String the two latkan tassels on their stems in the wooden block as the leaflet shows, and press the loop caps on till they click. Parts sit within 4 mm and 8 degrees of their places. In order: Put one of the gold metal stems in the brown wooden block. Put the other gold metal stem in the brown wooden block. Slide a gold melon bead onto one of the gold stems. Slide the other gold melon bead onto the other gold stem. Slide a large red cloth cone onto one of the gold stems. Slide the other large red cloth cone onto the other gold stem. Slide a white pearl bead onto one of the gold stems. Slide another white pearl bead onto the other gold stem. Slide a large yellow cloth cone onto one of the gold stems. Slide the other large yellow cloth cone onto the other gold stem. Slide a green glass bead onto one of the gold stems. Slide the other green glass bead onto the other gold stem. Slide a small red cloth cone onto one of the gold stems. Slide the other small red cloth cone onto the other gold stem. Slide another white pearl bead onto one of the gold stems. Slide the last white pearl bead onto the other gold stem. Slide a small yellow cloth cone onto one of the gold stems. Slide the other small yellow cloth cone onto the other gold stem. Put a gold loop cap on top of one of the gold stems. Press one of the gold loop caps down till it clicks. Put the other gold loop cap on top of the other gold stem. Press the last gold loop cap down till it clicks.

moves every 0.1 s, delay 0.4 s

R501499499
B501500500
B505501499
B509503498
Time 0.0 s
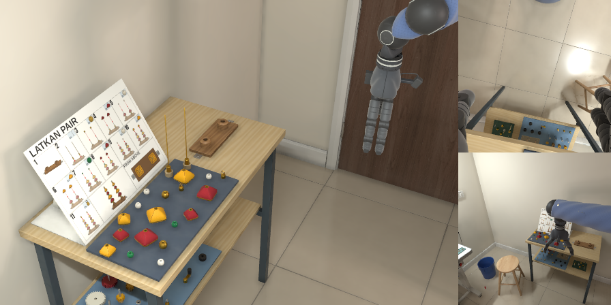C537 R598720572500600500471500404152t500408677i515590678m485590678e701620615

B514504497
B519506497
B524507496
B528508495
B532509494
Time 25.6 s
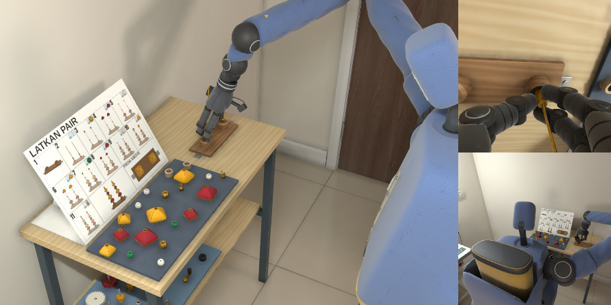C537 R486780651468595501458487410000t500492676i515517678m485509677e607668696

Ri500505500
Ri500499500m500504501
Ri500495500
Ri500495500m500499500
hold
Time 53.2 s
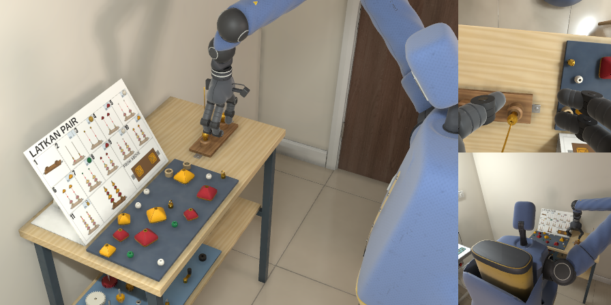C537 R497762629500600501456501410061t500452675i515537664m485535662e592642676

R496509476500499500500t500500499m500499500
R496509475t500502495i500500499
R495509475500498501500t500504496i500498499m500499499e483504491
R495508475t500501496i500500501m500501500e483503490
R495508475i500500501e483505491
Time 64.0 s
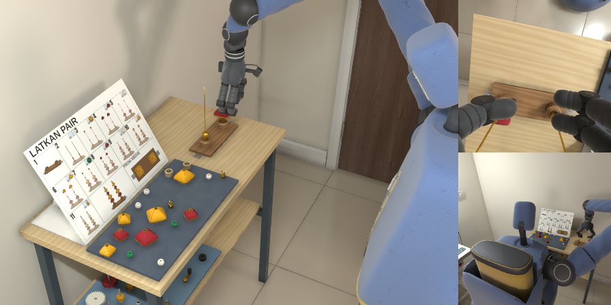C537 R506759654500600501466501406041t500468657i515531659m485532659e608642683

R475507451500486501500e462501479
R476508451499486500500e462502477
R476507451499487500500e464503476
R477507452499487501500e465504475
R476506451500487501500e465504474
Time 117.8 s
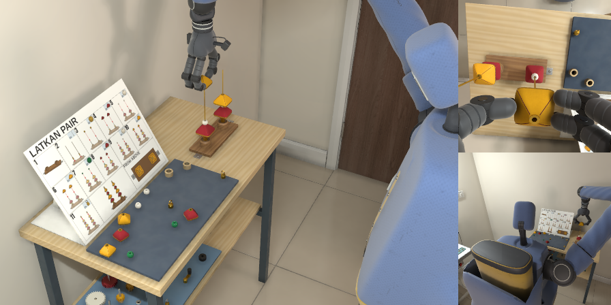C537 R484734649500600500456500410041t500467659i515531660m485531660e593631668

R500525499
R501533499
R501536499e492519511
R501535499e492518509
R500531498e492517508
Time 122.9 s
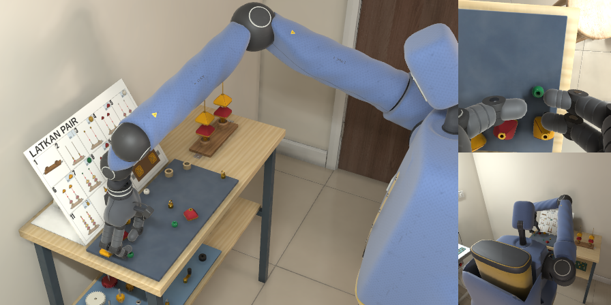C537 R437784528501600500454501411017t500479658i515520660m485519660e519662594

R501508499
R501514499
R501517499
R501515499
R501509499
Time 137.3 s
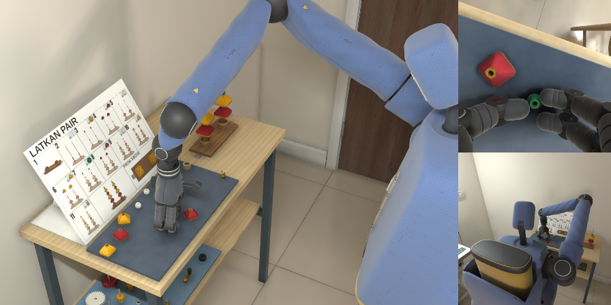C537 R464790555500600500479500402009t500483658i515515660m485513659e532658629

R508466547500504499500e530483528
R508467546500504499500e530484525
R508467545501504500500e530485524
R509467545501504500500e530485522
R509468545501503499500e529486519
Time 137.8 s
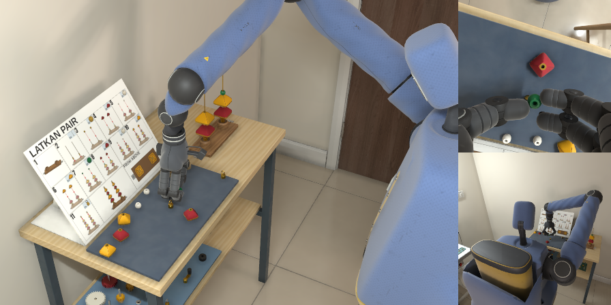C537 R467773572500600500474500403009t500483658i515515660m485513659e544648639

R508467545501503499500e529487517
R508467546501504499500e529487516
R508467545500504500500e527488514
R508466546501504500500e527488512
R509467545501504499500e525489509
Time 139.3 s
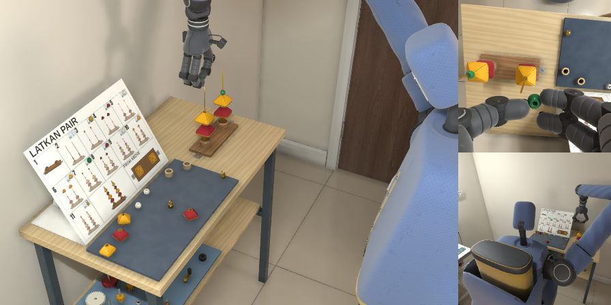C537 R481730646500600499455499411009t500483658i515515660m485513659e590629664

hold
R502503499
R504508499
R503511498
R502510498
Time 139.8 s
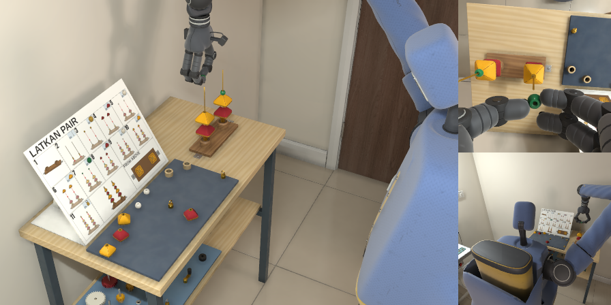C537 R481730649500600500455500411009t500483658i515515660m485513659e591630665

R501508498
R500506498
R500505499
R501506499
R501511499
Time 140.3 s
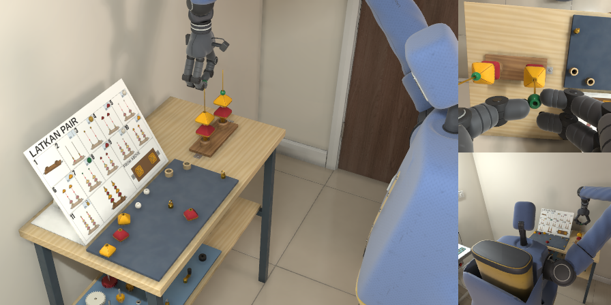C537 R482735650500600500455500411009t500483658i515515660m485513659e591632667

R501518498
R500526499e494513508
R500531499e493515509
R500532499e493517510
R501528499
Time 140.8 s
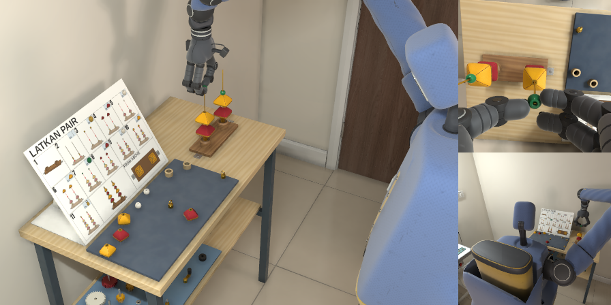C537 R482741649500600500455500411009t500483658i515515660m485513659e590634669

R501520498
R501511498t500501500
Ri500499500
Rt500499500i500501500m500501500
R500498499t500498500i500502500m500503500
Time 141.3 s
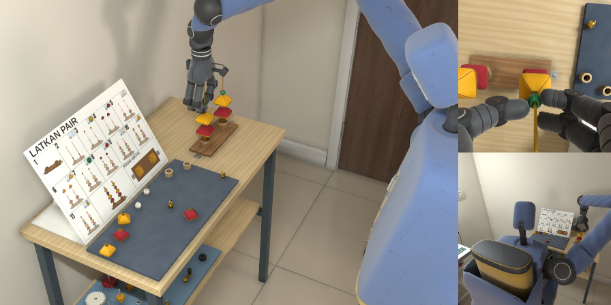C537 R482757650500600500455500411009t500483658i515515660m485513659e587641673

R500499499t500496500i500504500m500504500
Rt500496500i500504500m500504500
Rt500498500m500504500
hold
hold
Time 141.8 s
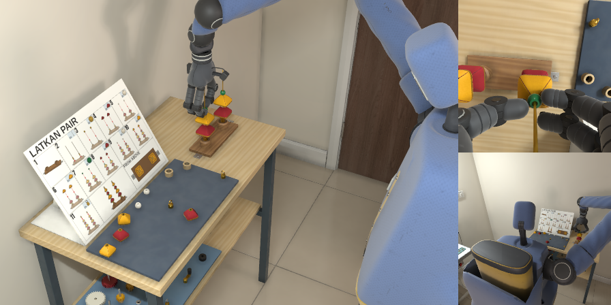C537 R482759650500600500455500411012t500481659i515517660m485515659e587643674

Rm500501500
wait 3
R502493498t500492500i500508499m500508500
R505487496
R515482491i500506500
R525482486e519491503
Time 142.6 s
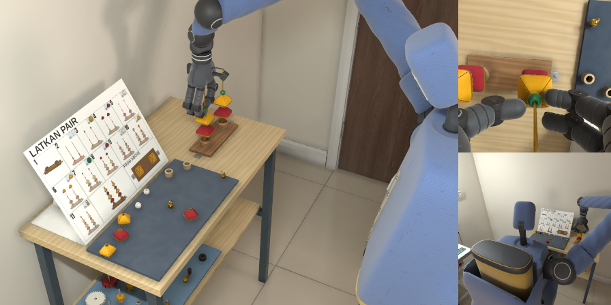C537 R482759650500600500455500411019t500478659i515520661m485520660e587643674

R533486477500502500500e522493506
R534495467500504500500e517497506
R519505457500506499500e498502501
R502514451500509499500e478506493
R489519448499511499500e466509488
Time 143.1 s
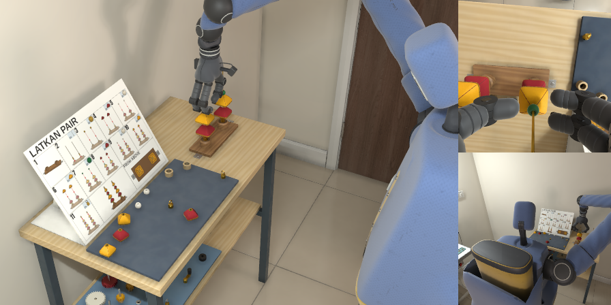C537 R490753645499600500454500411034t500470658i515528660m485528660e592640675

R486518449499511500500e464510487
R486518449499511500500e462511485
R487518449499511500500e462512484
R487519448499511500500e461514482
R486519449499511501500e463514481
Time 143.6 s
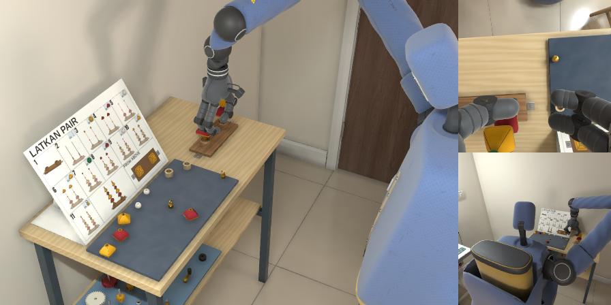C537 R493758622500600501441501419035t500470659i515528660m485528660e589640673

R485519449499511501500e463515479
R486518450499511500500e463516477
R486518449500511500500e462517475
R486518450500511501500e464517474
R488517455500510501500e469516476
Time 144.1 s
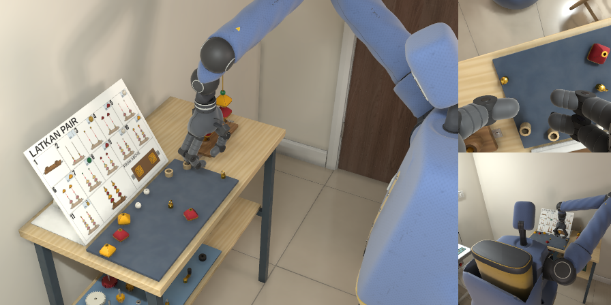C537 R486769595500600500426500433035t500470659i515528660m485528660e568645662

R491514462499509501500e474515479
R493509473499506501500
R496505483499503500500
R499502491
hold
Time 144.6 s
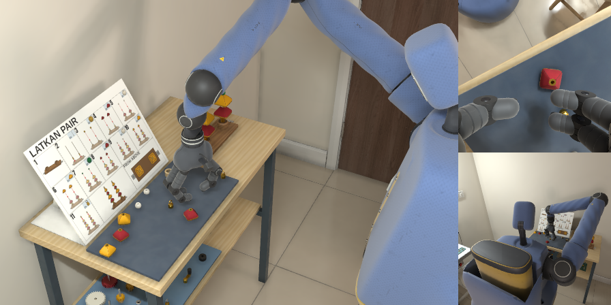C537 R479778572500600501415501447035t500470659i515528660m485528660e548652647

R500498499500500501500
hold
hold
R500505499500501500500
R500511499500502500500
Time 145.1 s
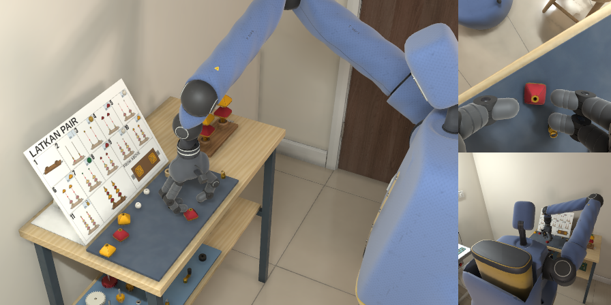C537 R476781564500600500412500453035t500470659i515528660m485528660e542655643

R501518499
R501521499
R501517498e493511498
R500510498
R500504499
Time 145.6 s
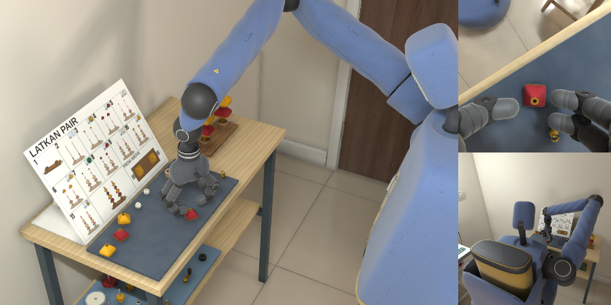C537 R476785564500600500411500454035t500470659i515528660m485528660e542657643

R501501500
hold
Rt500506500i500496500m500496500
Rt500507500i500495500m500490500
Ri500495500m500496500
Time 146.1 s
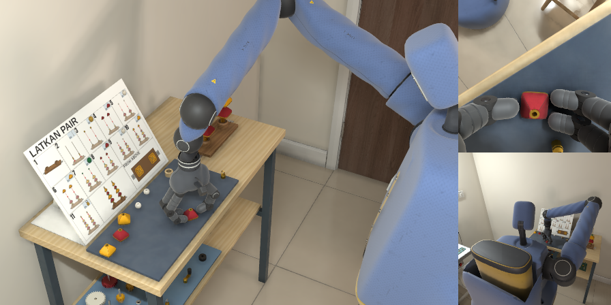C537 R476792564500600500411500454035t500470659i515528660m485528660e539661643

Rt500503500i500495500
Rt500498499i500499499m500499499
Rt500500499i500498499m500497499
Rt500502498i500497498m500496499
Rt500502499i500498499m500497499
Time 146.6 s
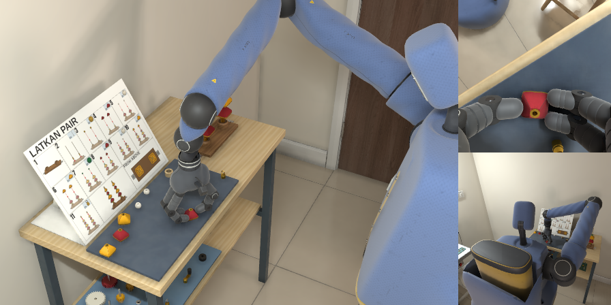C537 R476791564500600500411500454026t500475659i515524661m485524660e539661643

Rt500503499i500497499
hold
Rm500496499
hold
R500495499
R501489499
R501480503t500504498
R502473508500498500500
R503467521500496500500e521480512
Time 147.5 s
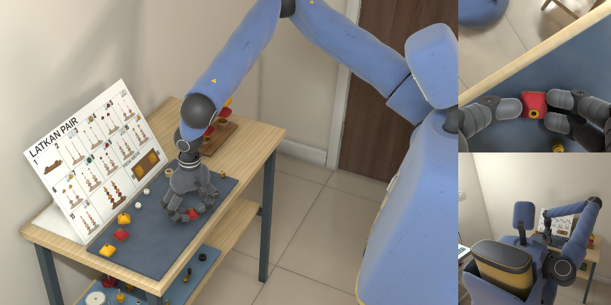C537 R476791564500600500411500454026t500474659i515523660m485523660e539661643

R505465533501494500500e527477517
R506464540501493500500e531479521
R506464542500493499500e533481522
R506465543500493499500e534481520
R506464542501492500500
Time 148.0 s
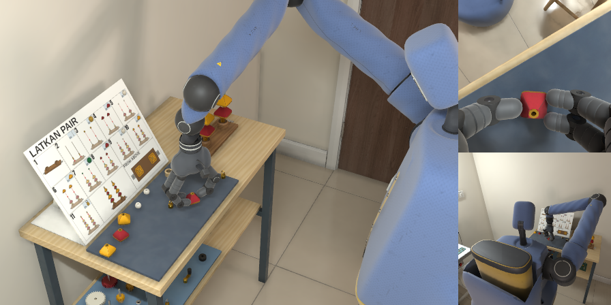C537 R477779571499600500413499451026t500474659i515523660m485522660e545655646

R506464542501492500500
R507464542501493499500
R506465542501493499500e530483511
R506464542501493500500e530482509
R507464542501493500500e529484508
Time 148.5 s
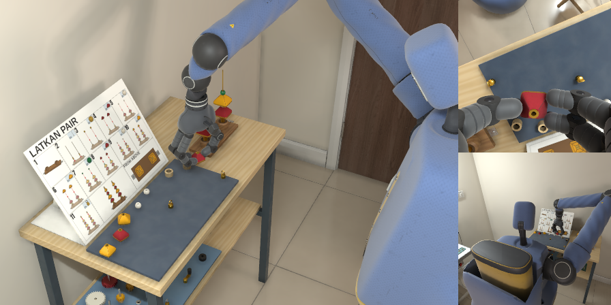C537 R480762592499600500420499440026t500474659i515523660m485522660e564643657

R507465543501493499500e528486507
R506467544501492499500e525488505
R506470545501492500500e524489505
R507477547501492500500e522492506
R508483551501492500500e519496507
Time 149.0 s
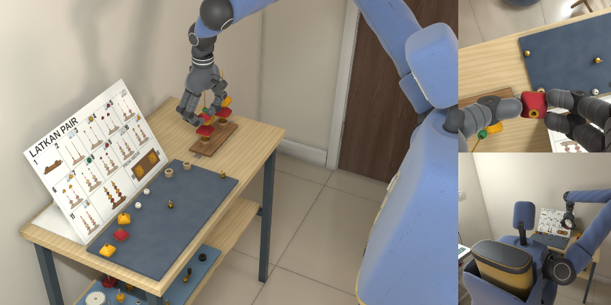C537 R485742617499600500430499429026t500474659i515523660m485522660e582634664

R508492552501493499500e516501509
R508499553501493499500e513504510
R508504554501493500500e512506511
R508506552501493500500
R507506547502494500500
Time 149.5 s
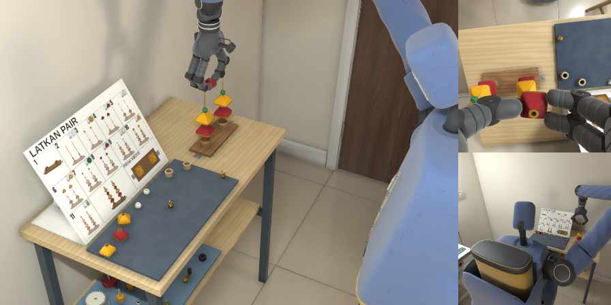C537 R488730643499600499441499419026t500474659i515523660m485522660e596629668

R506505539502494500500
R504503528
R503501516501498500500e501502502
R502500505
R501498500
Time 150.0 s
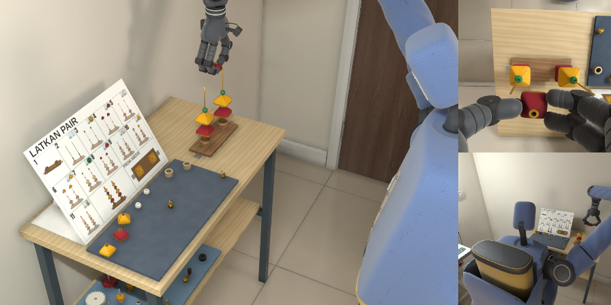C537 R492732671500600499451499413026t500474659i515523660m485522660e603632673

R500499499
R500499499
R501499498
R505499496500499500500
R509500493
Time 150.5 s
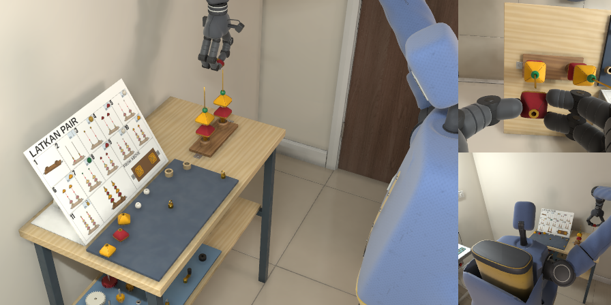C537 R494733677500600500454500411026t500474659i515523660m485522660e604633674

R510501493
R509503494
R505504495500499500500
R502504497
R500506498
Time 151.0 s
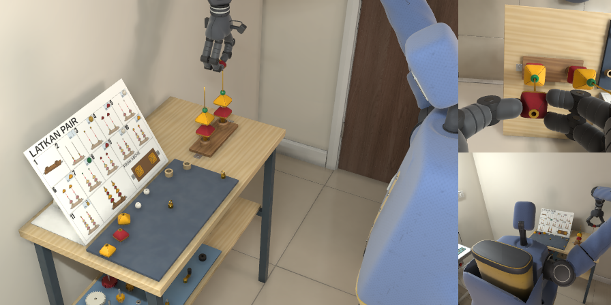C537 R496734676500600500455500411026t500474659i515523660m485522660e606633675

R500510499t500503499m500495498
R501519499
R501526499e496513509
R500530499e496514509
R500528498
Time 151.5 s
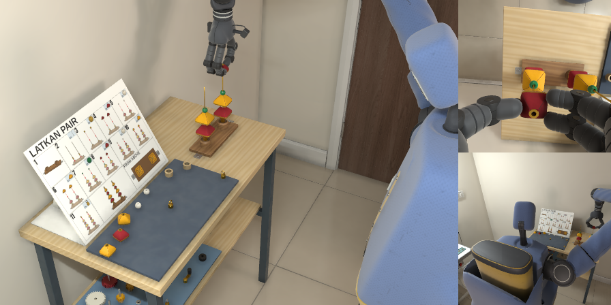C537 R497737675500600500456500410026t500474659i515523660m485522660e608634677

R501521498
R501512499t500503499i500498499m500497498
R501505499t500501500i500499500m500499500
Rt500499500i500501500m500501500
Rt500498500i500503500m500502500
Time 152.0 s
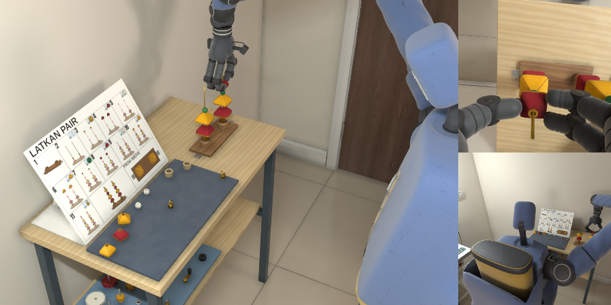C537 R497752675500600500456500410026t500474659i515522660m485522660e605640681

Rt500496500i500504500m500504500
Ri500505500m500505500
hold
hold
Rt500500499
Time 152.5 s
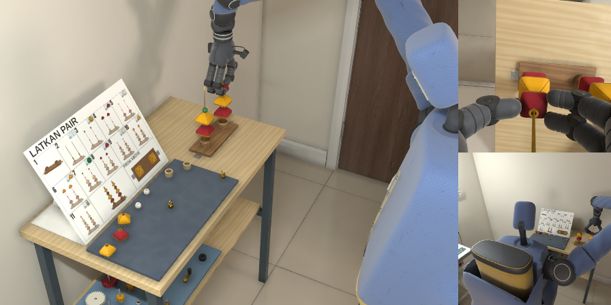C537 R498754675500600500456500410029t500472659i515524660m485523660e605642682

hold
Rt500501500
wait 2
R501492499
R501485499
R504473497
R510465494e511485493
R522463485e522483495
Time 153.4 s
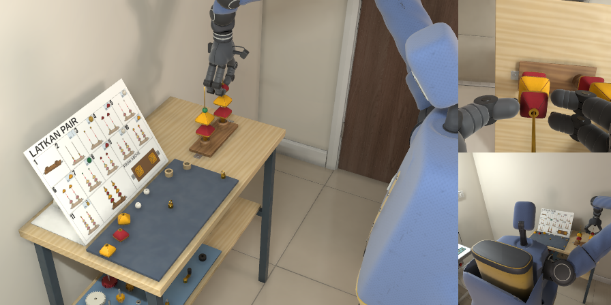C537 R498754675500600500456500410035t500471659i515528660m485528660e605642682

R529469475500498500500e526486498
R516479462500494500500e509489494
R494488453500490499500e486490487
R476496448500487499500e468491482
R470499449500486499500e464493481
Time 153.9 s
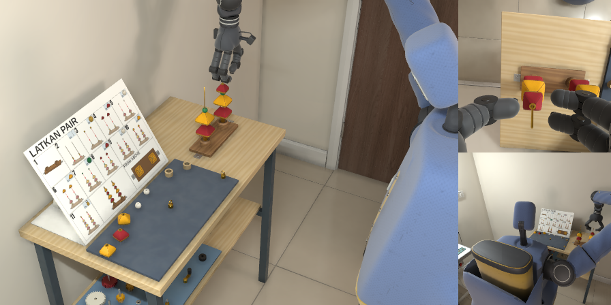C537 R504739671499600500456500410034t500471659i515528660m485528660e612636680

R471500450500486500500e463495480
R472500451499487500500e464496480
R471502451499487500500e463498479
R470507451499486501500e461501479
R470512452500486501500e462504479
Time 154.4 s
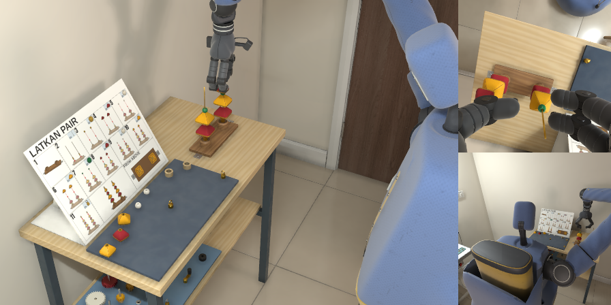C537 R497736647500600501475501403034t500471659i515528660m485528660e605629672

R471515452500486501500e461506479
R472519453499486501500e461509479
R472520455499487501500e462510479
R473522456500487501500e462512477
R473522455500487501500e462513476
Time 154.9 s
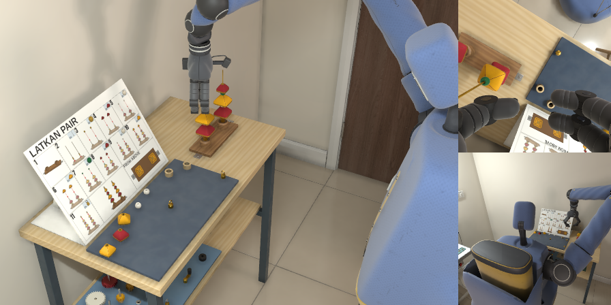C537 R482739625500600501497501400034t500471659i515528660m485528660e585627659

R473522455499487501500e462514474
R473522456499487501500e464514473
R473522455500486501500
R473522455500486501500
R473522455500487501500
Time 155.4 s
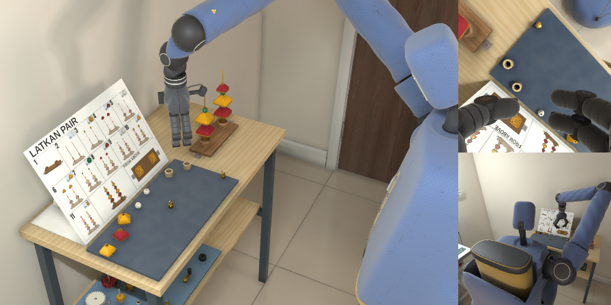C537 R466752599501600501524500403034t500471659i515528660m485528660e564631645

R473523456500487501500e467518464
R473522457500487501500e470517463
R473522456499487501500e470519462
R473522455499487501500e471520460
R474522456500487501500
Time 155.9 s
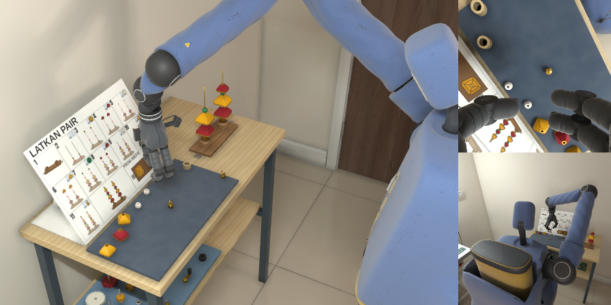C537 R450764575501600501548500412034t500471659i515528660m485528660e544639628

R476519461500488502500
R479517466500490502500
R485512476500493501500
R492506485500496501500e490514488
R497502494500498501500e494510498
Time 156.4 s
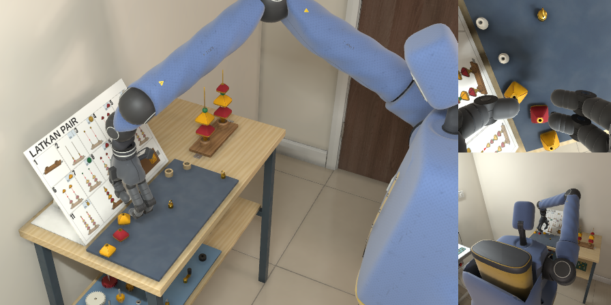C537 R437776555501600500566499425034t500471659i515528660m485528660e529647606

hold
R500498500
hold
hold
hold
